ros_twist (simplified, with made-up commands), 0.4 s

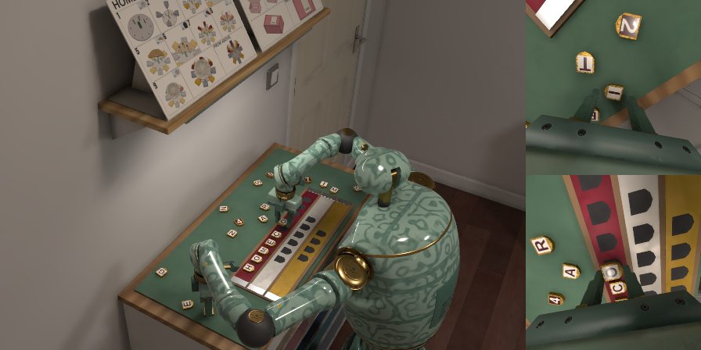R 479 -22 52, 0 0 -100, -99 -10 0, 34. L 451 422 46, -1 0 -100, -70 71 1, 51. Base. Camera -316 1269 1407, 45 -65 -61, -81 -59 3

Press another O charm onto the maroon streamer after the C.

right_twist: {linear: {x: -0.002, y: 0.002, z: -0.030}, angular: {x: 0.00, y: 0.00, z: 0.00}}
right_gripper: {position: 0.000}
left_twist: {linear: {x: 0.000, y: 0.000, z: 0.000}, angular: {x: 0.00, y: 0.00, z: 0.00}}
left_gripper: {position: 0.051}
cmd_vel: {linear: {x: 0.000, y: 0.000}, angular: {z: 0.000}}
